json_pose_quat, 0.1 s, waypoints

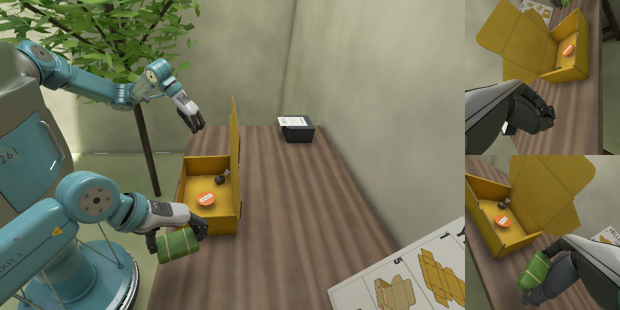R 551 -196 117, 0 0 -100, 93 37 0, 83, tips 15 -1 125, 21 98 126, 4 95 125. L 541 262 124, 15 21 -97, -80 61 1, 11, tips 15 -32 125, 21 -58 126, 4 -59 125. Base. Camera 660 -483 562, 3 80 -60, 100 -2 1
{"right": {"position": [0.551, -0.196, 0.117], "rotation": [0.000, -0.561, -0.828, 0.002], "gripper": 0.083, "thumb": [0.015, -0.001, 0.125], "index": [0.021, 0.098, 0.126], "middle": [0.004, 0.095, 0.125]}, "left": {"position": [0.541, 0.262, 0.124], "rotation": [0.115, -0.440, 0.889, 0.060], "gripper": 0.011, "thumb": [0.015, -0.032, 0.125], "index": [0.021, -0.058, 0.126], "middle": [0.004, -0.059, 0.125]}, "base": [0.000, 0.000, 0.000]}

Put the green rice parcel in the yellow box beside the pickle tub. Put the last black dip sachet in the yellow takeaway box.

{"right": {"position": [0.573, -0.129, 0.119], "rotation": [-0.001, -0.627, -0.779, 0.002], "gripper": 0.068, "thumb": [0.015, 0.007, 0.125], "index": [0.021, 0.099, 0.126], "middle": [0.004, 0.091, 0.125]}, "left": {"position": [0.552, 0.251, 0.128], "rotation": [0.117, -0.423, 0.897, 0.057], "gripper": 0.007, "thumb": [0.015, -0.034, 0.125], "index": [0.021, -0.057, 0.125], "middle": [0.004, -0.058, 0.124]}}
